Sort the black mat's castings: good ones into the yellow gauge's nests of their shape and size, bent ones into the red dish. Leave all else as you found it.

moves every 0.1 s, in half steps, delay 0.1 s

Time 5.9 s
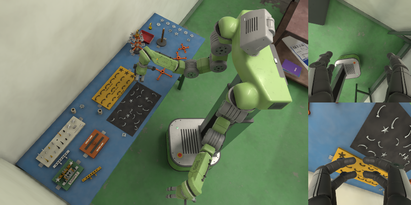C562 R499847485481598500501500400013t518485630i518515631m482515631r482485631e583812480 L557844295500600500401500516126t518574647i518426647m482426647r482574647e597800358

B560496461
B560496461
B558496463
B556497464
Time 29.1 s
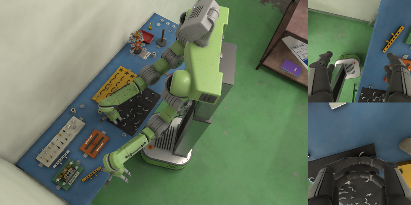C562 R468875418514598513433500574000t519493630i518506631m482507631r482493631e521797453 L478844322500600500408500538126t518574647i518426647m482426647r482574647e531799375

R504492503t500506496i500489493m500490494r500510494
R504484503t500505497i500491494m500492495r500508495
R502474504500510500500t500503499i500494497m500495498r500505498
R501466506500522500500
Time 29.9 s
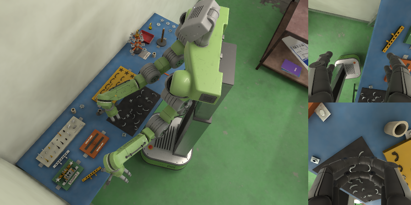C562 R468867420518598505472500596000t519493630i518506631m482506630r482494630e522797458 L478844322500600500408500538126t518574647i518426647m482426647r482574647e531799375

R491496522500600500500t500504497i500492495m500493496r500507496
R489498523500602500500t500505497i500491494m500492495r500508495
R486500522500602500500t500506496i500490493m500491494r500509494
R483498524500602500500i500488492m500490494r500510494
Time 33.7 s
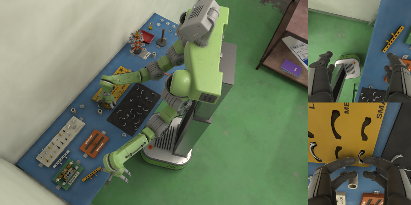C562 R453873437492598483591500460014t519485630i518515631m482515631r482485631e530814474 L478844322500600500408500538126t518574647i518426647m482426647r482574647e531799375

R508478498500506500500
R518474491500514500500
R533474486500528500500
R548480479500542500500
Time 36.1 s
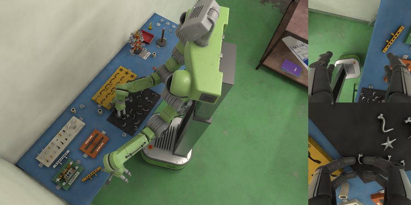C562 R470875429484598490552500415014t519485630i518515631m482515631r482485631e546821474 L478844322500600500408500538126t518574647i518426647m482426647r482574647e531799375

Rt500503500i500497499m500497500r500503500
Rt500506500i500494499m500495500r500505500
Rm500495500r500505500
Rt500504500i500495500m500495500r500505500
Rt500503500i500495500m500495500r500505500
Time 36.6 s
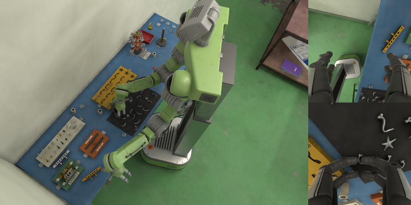C562 R470875429484598490552500415003t519491630i518509630m482509631r482491631e546821474 L478844322500600500408500538126t518574647i518426647m482426647r482574647e531799375

Rt500503500i500495500m500495500r500505500
Rt500504500i500496500m500496500r500504500
Rt500500499i500499499m500498499r500502499
Rt500502498i500495497m500495496r500505496
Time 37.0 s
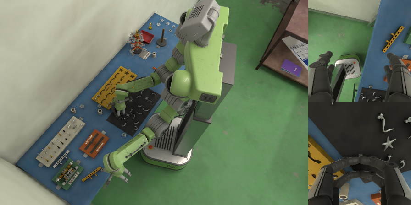C562 R470875429484598490552500415000t519493631i518506631m482507632r482493632e546821474 L478844322500600500408500538126t518574647i518426647m482426647r482574647e531799375

R501494502t500503497i500493495m500493495r500507495
R501484502t500505497i500493496m500492495r500508495
R498472510500498500500i500492495m500492495r500508495
R494466520500492500500t500506497i500491495m500491495r500509495
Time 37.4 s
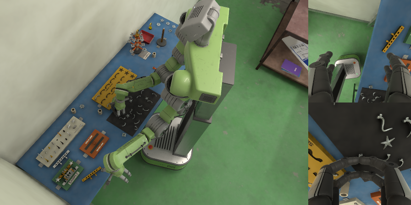C562 R470872429484598490553500415000t519493630i518506630m482506630r482494630e546821474 L478844322500600500408500538126t518574647i518426647m482426647r482574647e531799375

R483468539500484500500t500506496i500490494m500490494r500510494
R477476558500478500500t500507496i500489493m500489494r500511494
R469488570500472500500
R470502572500470500500t500508495i500487492m500488493r500512493
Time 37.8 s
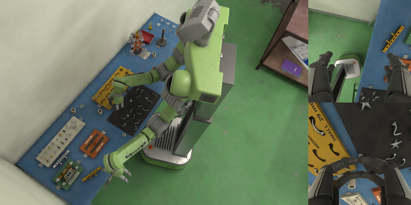C562 R466867438485598488563500422000t519493631i518506631m482506630r482494630e545820476 L478844322500600500408500538126t518574647i518426647m482426647r482574647e531799375

R472510562500474500500
R480510550501480502500
R487508533501488502500
R496506520500494500500
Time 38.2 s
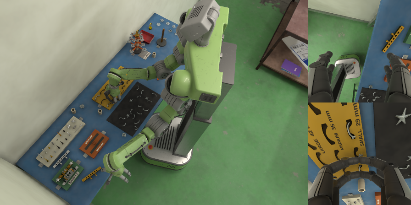C562 R461869450487598486575500434000t519493631i518506631m482506630r482494630e542819480 L477844322500600500408500538126t518574647i518426647m482426647r482574647e531799375

R500502509
hold
R501498502501500502500
hold
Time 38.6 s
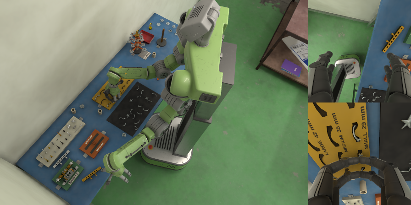C562 R460870451488598485576500435000t519493631i518506631m482506630r482494630e542819481 L478844322500600500408500538126t518574647i518426647m482426647r482574647e531799375

R503500501
R501504502500498500500
R501508502
R501512502
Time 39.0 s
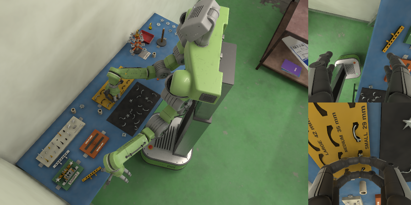C562 R460871451488598485577500436000t519493631i518506631m482506630r482494630e542819481 L478844322500600500408500538126t518574647i518426647m482426647r482574647e531799375

R503512501
R503510501
R501506502t500506496i500490494m500490494r500510494
Rt500502499i500496498m500496498r500504498
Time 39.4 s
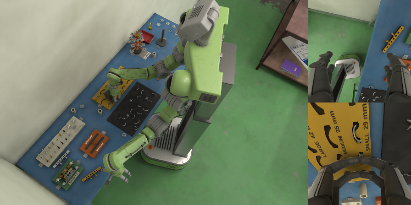C562 R460873451488598485577500436000t519493631i518506631m482506630r482494630e542820481 L478844322500600500408500538126t518574647i518426647m482426647r482574647e531799375

Rt500499500i500501500m500501500r500499500
Rt500498500
Rt500497500i500503500m500502500r500498500
Rt500495500i500506500m500505500r500495500
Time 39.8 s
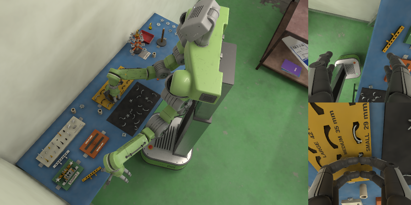C562 R460873451488598485577500436000t519491631i518507631m482507631r482493631e542820481 L478844322500600500408500538126t518574647i518426647m482426647r482574647e531799375

Rt500494500i500508500m500507500r500493500
hold
Rm500504500r500496500
hold
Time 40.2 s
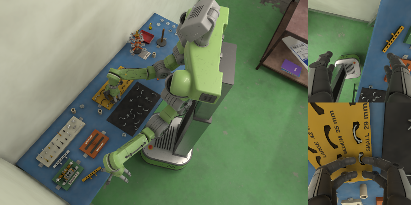C562 R460873451488598485577500436013t519485631i518514631m482514631r482486631e542820481 L478844322500600500408500538126t518574647i518426647m482426647r482574647e531799375

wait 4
R503494501t500496500i500504500m500504500r500496500
R504488500500498500500
R515480499502492499500r500496500
R530476499504484498500m500502500
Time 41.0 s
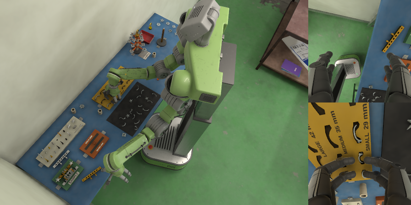C562 R460872451488598485577500437020t519482631i518518631m482518631r482482631e542819481 L478844322500600500408500538126t518574647i518426647m482426647r482574647e531799375

R560478496505468496500
R584482490506454495500
R602494491511444495500
R607504491512442497500
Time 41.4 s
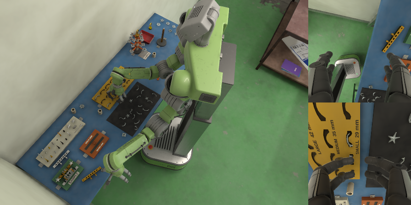C562 R473868450493599487591501458022t519481631i518519631m482519631r482481631e551820482 L478844322500600500408500538126t518574647i518426647m482426647r482574647e531799375

R594512492509448496500
R575512495509460496500
R550510498505472497500
R530506499504484498500
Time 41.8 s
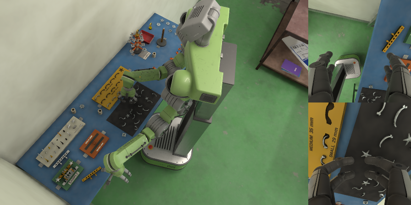C562 R491870448499600493599501490022t519481631i518519631m482519631r482481631e561821484 L478844322500600500408500538126t518574647i518426647m482426647r482574647e531799374

R514504502
R505500502500498500500
hold
hold
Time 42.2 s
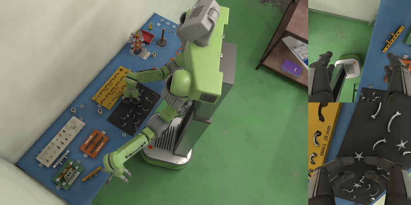C562 R493871448499600494600500495022t519481631i518519631m482519631r482481631e562821485 L477844322500600500408500538126t518574647i518426647m482426647r482574647e531799375

hold
hold
R502500499
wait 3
R501508502
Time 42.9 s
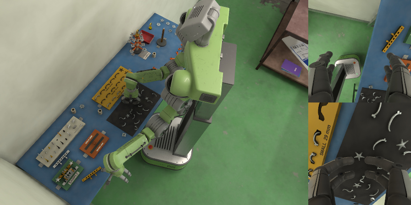C562 R493871448499600494600500495022t519481631i518519631m482519631r482481631e562821485 L478844322500600500408500538126t518574647i518426647m482426647r482574647e531799375

R501518502
R501524502
R501522502
R503518501
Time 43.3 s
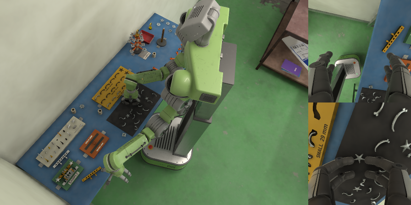C562 R493875448500600494600500495022t519481631i518519631m482519631r482481631e562822485 L478844322500600500408500538126t518574647i518426647m482426647r482574647e531799375

R504512503t500504500i500497500m500497500r500503500
Rt500506500i500494500m500495500r500505500
Rm500495500r500505500
Rt500504500i500495500m500495500r500505500
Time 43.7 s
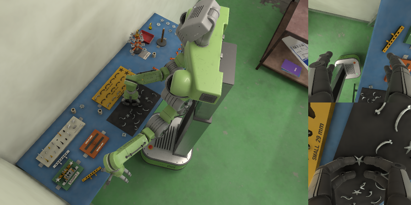C562 R493876448499600494600500495012t519486631i518515631m482515631r482484631e563822485 L478844322500600500408500538126t518574647i518426647m482426647r482574647e531799375

Ri500495500m500495500r500505500
Rt500503500i500495500m500495500r500505500
Rt500503500i500495500m500495500r500505500
Rt500498500i500500499m500494500r500505500
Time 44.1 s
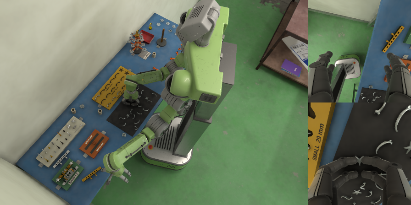C562 R493876448499600494600500495007t519488631i518512631m482510631r482489631e563822485 L478844322500600500408500538126t518574647i518426647m482426647r482574647e531799375

Ri500500499m500494499r500506499
Rt500502498i500496498m500498498r500502498
Rt500505498i500494497m500497496r500504496
Ri500494498m500497497
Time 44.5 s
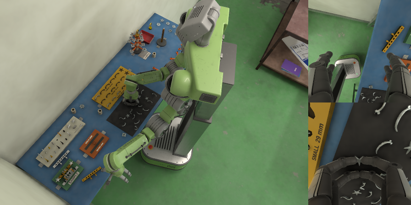C562 R493877448499600494600500495007t519488630i518511630m482506630r482493630e563822485 L478844322500600500408500538126t518574647i518426647m482426647r482574647e531799375

hold
R503492501r500503499
R502484504500498500500i500493497
R503472510500492500500
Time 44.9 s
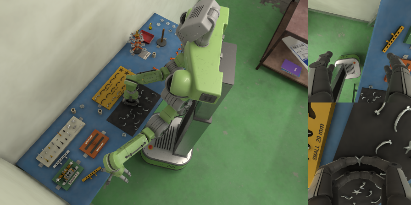C562 R493876448500600494600500495007t519488631i518511631m482506629r482494629e563822485 L478844322500600500408500538126t518574647i518426647m482426647r482574647e531799375

R503464525500482500500
R507462548500462500500
R511468573500444500500
R512480594500428500500
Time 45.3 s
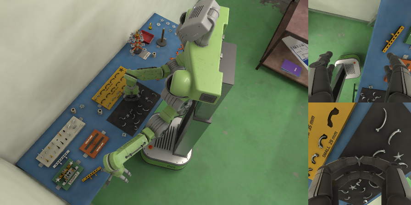C562 R494868457501600494598500520007t519488631i518511631m482506629r482494629e565819487 L478844322500600500408500538126t518574647i518426647m482426647r482574647e531799375

R512490608500420500500
R510498613502414499500
R511504615503414501500
R509508611503418501500
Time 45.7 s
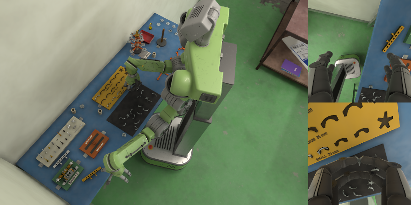C562 R496867479504600495571500570007t519488631i518511631m482506629r482494629e570815488 L478844322500600500408500538126t518574647i518426647m482426647r482574647e531799374

R507512603503424501500
R504514587503438501500
R503514567503452501500
R502510546502466499500
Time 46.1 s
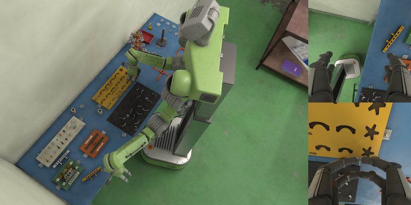C562 R497870497506600498533500594007t519488631i518511631m482506629r482494629e570813488 L478844322500600500408500538126t518574647i518426647m482426647r482574647e531799374

R501506526500480500500
R502502513
R502500504501498502500
hold
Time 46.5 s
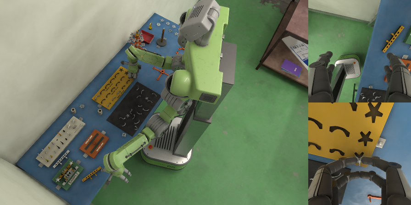C562 R497871501506600498525501597007t519488631i518511631m482506629r482494629e569812489 L478844322500600500408500538126t518574647i518426647m482426647r482574647e531799375

hold
R503504501
R503510501500502500500
R502514499
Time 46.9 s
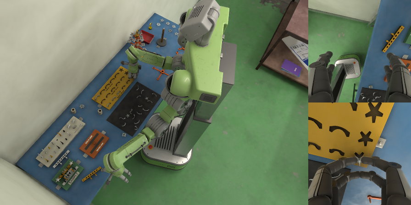C562 R497872501506600498525500597007t519488631i518511631m482506629r482494629e569813489 L478844322500600500408500538126t518574647i518426647m482426647r482574647e531799375

R502514499500502500500
R503510501
R503506501
hold
